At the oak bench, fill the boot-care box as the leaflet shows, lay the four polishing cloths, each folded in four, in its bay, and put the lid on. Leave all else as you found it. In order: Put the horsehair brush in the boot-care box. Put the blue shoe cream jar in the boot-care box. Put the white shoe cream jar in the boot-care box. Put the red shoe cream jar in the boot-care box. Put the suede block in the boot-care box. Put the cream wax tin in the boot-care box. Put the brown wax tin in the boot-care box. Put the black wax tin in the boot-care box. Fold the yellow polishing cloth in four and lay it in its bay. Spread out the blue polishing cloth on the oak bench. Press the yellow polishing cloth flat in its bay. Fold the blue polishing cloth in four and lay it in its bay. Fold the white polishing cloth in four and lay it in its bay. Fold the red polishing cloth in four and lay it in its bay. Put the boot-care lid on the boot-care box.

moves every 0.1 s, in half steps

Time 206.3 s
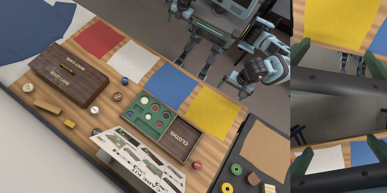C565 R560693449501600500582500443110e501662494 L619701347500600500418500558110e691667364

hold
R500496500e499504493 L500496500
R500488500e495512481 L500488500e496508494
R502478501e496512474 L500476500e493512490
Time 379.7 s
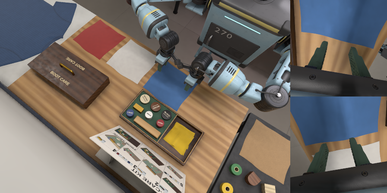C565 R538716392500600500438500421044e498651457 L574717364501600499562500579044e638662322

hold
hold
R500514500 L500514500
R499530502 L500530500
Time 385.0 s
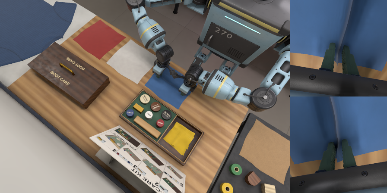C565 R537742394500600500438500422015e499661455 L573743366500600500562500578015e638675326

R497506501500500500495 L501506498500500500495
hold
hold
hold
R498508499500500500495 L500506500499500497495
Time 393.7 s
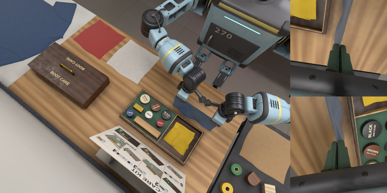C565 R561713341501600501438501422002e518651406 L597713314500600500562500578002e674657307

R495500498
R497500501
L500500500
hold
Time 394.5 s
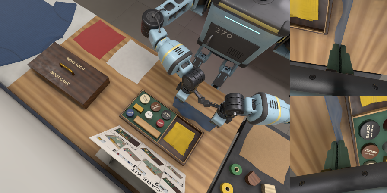C565 R560713341501600500438501422002e518651406 L596713314500600500562500578002e674657307

hold
hold
hold
hold
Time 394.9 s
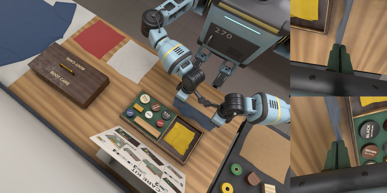C565 R560713341501600500438501422002e518651406 L596713314500600500562500578002e674657307

hold
hold
hold
hold
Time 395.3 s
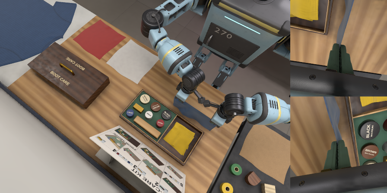C565 R560713341501600500438501422002e518651406 L596713314500600500562500578002e674657307

hold
hold
hold
hold
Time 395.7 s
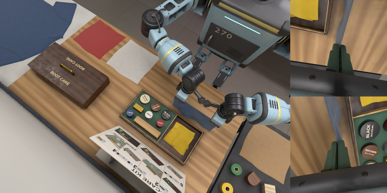C565 R560713341501600500438501422002e518651406 L596713314500600500562500578002e674657307

hold
hold
hold
R506506507 L506506507
R511512514 L511512514
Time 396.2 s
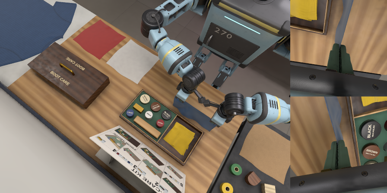C565 R561713341501600500438501422002e518651406 L597714314500600500562500578002e674657307

R515516520 L515518520
R520518524499500502500 L518518523
R521520527497500503500 L519520526497500503500
R520520524493500506500 L519520526493500506500
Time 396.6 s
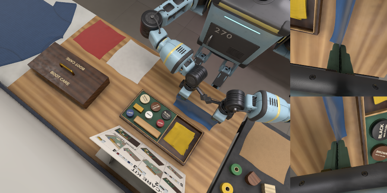C565 R565718347499600499438498422002e517653407 L601718320499600498562502578002e677660307

R520518524490500507500 L517520525490500507500
R520518524488500508500 L518520523490500509500
R520520524488500508500 L518522523487500510500
R518520523487500510500 L516520522487500510500
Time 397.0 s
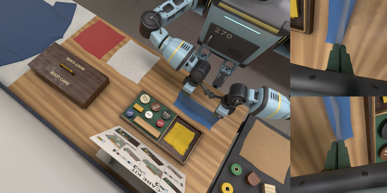C565 R569722352492599490438487423002e516655408 L605723325492599489561514578002e683663307

R516522522487500510500 L517522521487500510500
R517522521486500511500 L517524521484500511500
R517524521484500511500 L515524520484500512500
R518524519484500511500e510508491 L515526520484502512500
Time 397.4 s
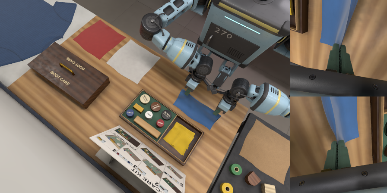C565 R573728357484596479440473425002e517657407 L609728329483596478560527575002e687666308

R516524518486500511500 L514526517484502511500
R514524517486500511500 L514526517486500511500
R514528519484500511500 L514528517486500511500
R514528517484500511500 L512528516484500511500e506522507
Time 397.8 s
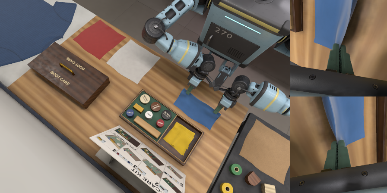C565 R576734360475591468443459429002e520661405 L612734333475591468557541571002e690671309

R514528517486500511500 L512528516484500511500
R512526516486500511500 L511526516486500511500
R510522513488500508500 L510522511490500509500
R508514508491500505500 L508516508490500507500
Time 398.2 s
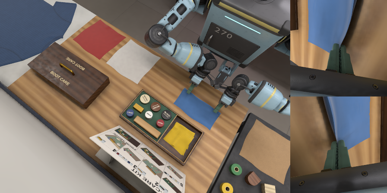C565 R578738363469586460446449433002e524667403 L614739336469586461554550568002e692677311

R505508504 L502508505
hold
hold
hold
hold
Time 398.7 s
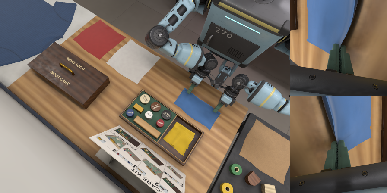C565 R579740364468585459447448433002e525668402 L615740337467585459553553567002e692678312

R500500500500500500517 L500500500500500500517
hold
hold
hold
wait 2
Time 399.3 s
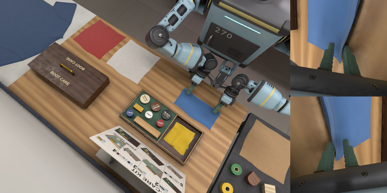C565 R579740364468585459447448433019e525668402 L615740337467585459553553567019e692678312

R505492509503500499500 L506492507503500497500
R511482516506500496505 L511482514507500494505
R511472516512500492500 L514472517510500491500
R509466515516500489506 L512466516516500489509
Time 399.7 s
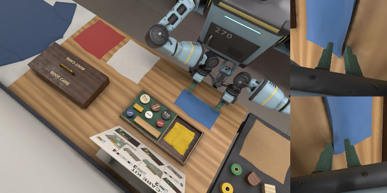C565 R581736366471588463445453431024e524666402 L617736339471588463555547569024e692676311

R505462509520500485500 L506462507520500485500
R499462502523500482503 L500460500523500482503
R497466497520500485500 L496466498520500485500
R499476497516500489500 L498476499516500489500
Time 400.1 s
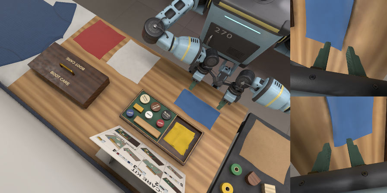C565 R581729367481595475441469426033e520661405 L617729340480595475559532574033e691669309

R501486498 L500488500
hold
R500500500 L500500500501500498500
hold
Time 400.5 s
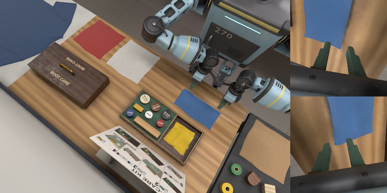C565 R581726367484597480440475424033e519660406 L617726340484597480560526576033e690668308

hold
L492498488498508499500
L483494473497518497503e494478493
Re499494497 L474492460499528493500
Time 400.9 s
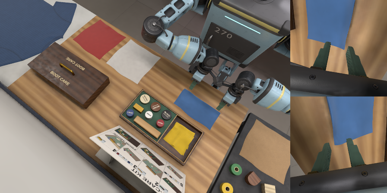C565 R581726367484597480440474424033e519660406 L616726338484597480564525573033e690666308

L468490453498532490500
L468490449497534492500
L468490449497536492504
L468490449495536491500
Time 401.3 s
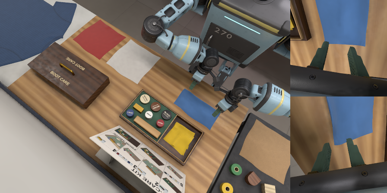C565 R581726367484597480440474424033e519659405 L608724326486597482583522551040e687661307

L465490450495536491500
L465490450497536492500
L468490449497536492505
L470492450497534492500
